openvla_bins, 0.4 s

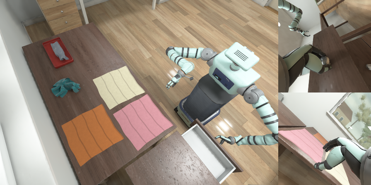R 248 -44 1208, -36 68 63, -73 22 -65, 52, tips 13 7 105, 18 72 105, 3 72 105. L 629 422 1261, -81 58 -11, 58 81 -5, 17, tips 13 -25 104, 18 -57 105, 3 -52 105. Base. Camera 1965, 5 -49 -87

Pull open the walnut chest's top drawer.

128 128 128 128 128 128 166 128 128 128 128 128 128 128 128 128 134 125 130 128 127 129 7 128 128 128 128 128 128 128 128 128 128 128 128
